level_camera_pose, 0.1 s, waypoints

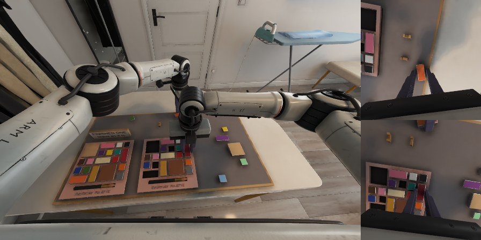R 29 462 230, 0 100 0, 100 0 8, 24. L -3 471 446, 0 100 0, -39 0 92, 36. Base. Head 0 50. Camera 1303, 0 77 64, 100 0 0
R507615307500600500600500508024 L499618361500600500461500592036 B500500500 E500500

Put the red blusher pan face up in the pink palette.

R507615307500600500600500508031 L499617362500600500463500593018 E499498
